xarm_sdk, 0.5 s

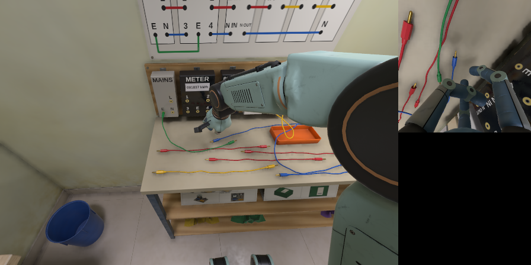R 542 111 68, 38 0 -92, 92 0 38, 29, tips 0 29 103, 17 9 146, -17 9 146. Base. Camera 75 205 535, 70 -4 -72, -6 -100 0
arm.set_servo_cartesian([541.5, 111.4, 67.8, 157.4, 0.1, 90.2])
arm.set_gripper_position(173)
arm.move_thumb(0.0, 28.7, 102.5)
arm.move_index(16.8, 9.3, 146.5)
arm.move_middle(-17.1, 9.2, 146.2)
base.move(0.0, 0.0, 0.0)

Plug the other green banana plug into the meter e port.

arm.set_servo_cartesian([538.1, 101.4, 66.0, 157.7, 0.0, 79.9])
arm.set_gripper_position(129)
arm.move_thumb(0.0, -17.0, 132.4)
arm.move_index(16.8, 10.3, 133.5)
arm.move_middle(-16.8, 9.9, 132.2)
